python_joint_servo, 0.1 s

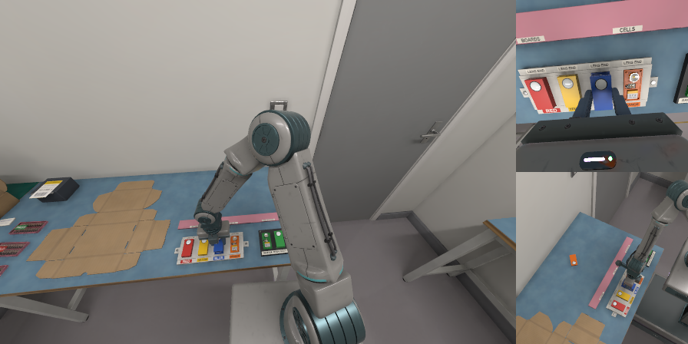R joints -16 36 37 126 -44 31 -97, 335 291 47, 1 0 -100, 4 -100 0, 36. Torso joints 537. Base. Camera 6 146 734, 73 -4 -68, -5 -100 0
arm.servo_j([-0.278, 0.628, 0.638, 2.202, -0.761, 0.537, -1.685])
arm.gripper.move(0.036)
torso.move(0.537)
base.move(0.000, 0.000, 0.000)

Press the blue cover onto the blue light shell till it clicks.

arm.servo_j([-0.293, 0.642, 0.619, 2.202, -0.779, 0.521, -1.671])
arm.gripper.move(0.028)
